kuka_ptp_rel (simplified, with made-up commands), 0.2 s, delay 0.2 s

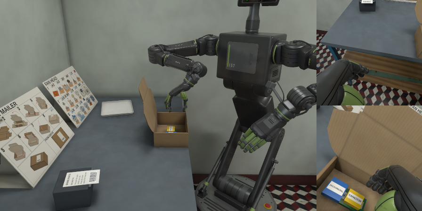R joints 83 38 -101 132 48 -108 143, 394 -158 142, 9 10 -99, 67 -74 -1, 56, tips 15 11 124, 21 82 125, 4 83 125, -12 83 121, -27 85 109. L joints 75 77 -89 111 101 -46 24, 412 248 149, -32 -45 -83, -94 25 23, 96, tips 15 13 123, 21 -105 124, 4 -106 125, -12 -107 122, -28 -104 102. Torso joints 454. Base. Camera 1231 613 605, -63 -68 -36, -73 68 -2

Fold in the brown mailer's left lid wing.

R: PTP_REL {A1 -0.01, A2 0.11, A3 -0.02, A4 -0.03, A5 -0.04, A6 0.12, A7 -0.10}
R: GRIP(56.3)
L: PTP_REL {A1 0.03, A2 -0.10, A3 0.00, A4 -0.02, A5 -0.09, A6 -0.03, A7 0.12}
SET_base({forward 3.4, left 19.9, turn_left -4.76})
